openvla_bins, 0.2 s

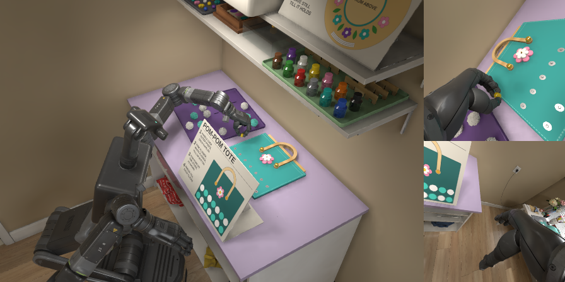R -130 324 1149, 2 73 68, 100 2 -6, 96, tips 15 -12 123, 21 106 124, 4 106 125, -13 107 122, -28 104 102. L 145 -35 1770, 2 73 68, -100 6 -3, 6, tips 16 -37 124, 24 -58 125, 7 -56 125, -10 -43 56, -22 -42 51. Base. Camera 2060, -3 -73 -68

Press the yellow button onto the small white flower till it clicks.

128 128 128 128 128 128 255 128 128 128 128 128 128 128 128 128 128 128 128 128 128 128 153 145 108 127 128 128 0 128 128 128 128 128 128 128 128 128 128 128 128 128 128 128 128 128 128
